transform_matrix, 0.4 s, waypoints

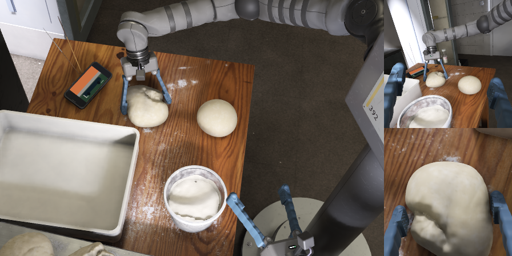R 551 -427 20, -1 41 -91, 100 1 0, 124. L 413 42 289, 5 -100 -7, -95 -2 -32, 124. Camera 743 411 1328, -20 -47 -86, -95 30 5
right matrix: -0.006 1.000 -0.007 0.551 0.913 0.009 0.407 -0.427 0.407 -0.004 -0.913 0.020; gripper: 0.124
left matrix: -0.317 -0.947 0.047 0.413 -0.081 -0.022 -0.996 0.042 0.945 -0.319 -0.070 0.289; gripper: 0.124

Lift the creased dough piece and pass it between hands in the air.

right matrix: -0.008 1.000 -0.004 0.551 0.913 0.009 0.409 -0.427 0.409 0.000 -0.913 0.021; gripper: 0.098
